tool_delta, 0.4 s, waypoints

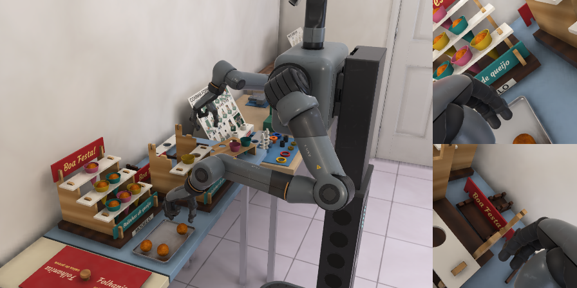R -43 628 1544, 17 98 -8, -98 18 12, 55, tips 17 11 123, 27 82 125, 6 83 125, -13 40 66. L -116 768 1125, 0 100 1, 91 0 -41, 46, tips 16 -15 124, 26 -78 125, 6 -78 125, -13 -40 67. Base. Camera 837, 0 42 91, 100 1 0

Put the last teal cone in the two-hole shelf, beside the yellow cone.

R373438551493498493501t500500500i500500500m500500500r500500499 L500500500500500500501t500500500i500499500m500499500r500500500 B500500500
